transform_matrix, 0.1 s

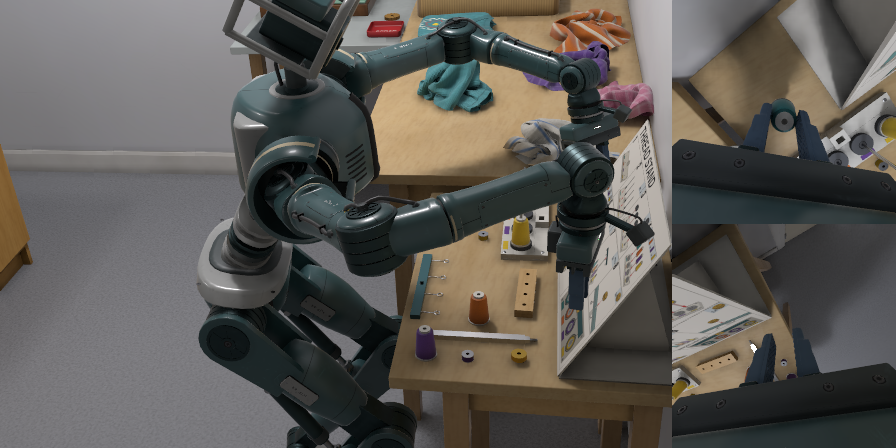R 478 -419 203, 1 0 -100, -33 -94 -1, 22. L 594 122 98, 18 -24 -95, -84 -54 -2, 30. Base. Camera 290 -1539 1021, -12 85 -52, 99 8 -9
right matrix: 0.944 -0.330 0.006 0.478 -0.330 -0.944 0.004 -0.419 0.004 -0.006 -1.000 0.203; gripper: 0.022
left matrix: 0.513 -0.840 0.176 0.594 -0.805 -0.542 -0.242 0.122 0.298 -0.018 -0.954 0.098; gripper: 0.030
base: 0.000 0.000 0.000

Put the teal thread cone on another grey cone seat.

right matrix: 0.944 -0.330 0.006 0.478 -0.330 -0.944 0.004 -0.419 0.005 -0.005 -1.000 0.203
left matrix: 0.516 -0.841 0.166 0.550 -0.804 -0.542 -0.245 0.138 0.296 -0.007 -0.955 0.121; gripper: 0.022
